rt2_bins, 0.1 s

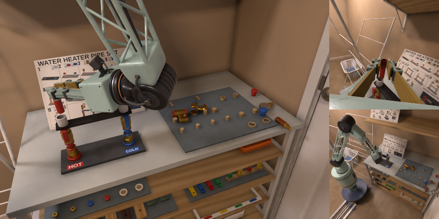R 576 54 293, 3 97 -22, 100 -3 -1, 20. Base. Camera 137 -496 623, 75 35 -55, 40 -92 -4

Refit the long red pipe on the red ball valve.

0 142 123 136 117 132 124 254 128 128 128
